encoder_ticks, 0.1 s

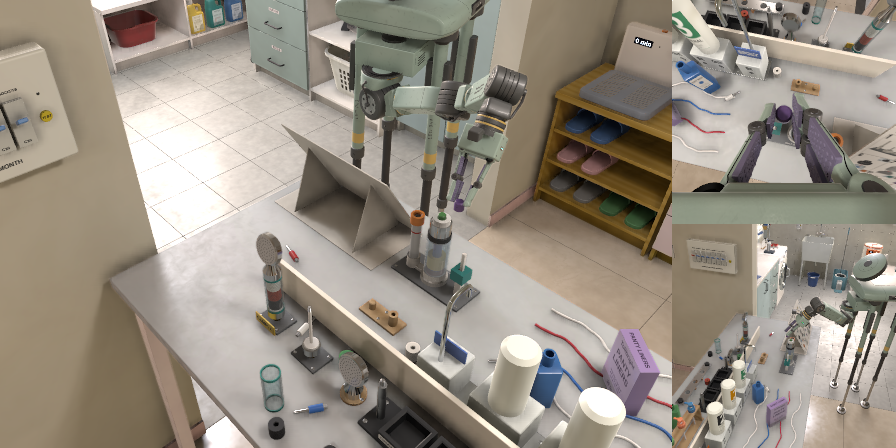R joints -67 110 60 35 83 92 28, 779 458 1177, 60 -6 -80, -10 -100 0, 21. Torso joints 618. Base. Camera 1796 739 1944, -67 -39 -64, -50 87 -1
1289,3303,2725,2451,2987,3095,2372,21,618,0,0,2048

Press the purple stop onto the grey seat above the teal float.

1288,3303,2725,2454,2987,3094,2370,10,618,-5,18,2055
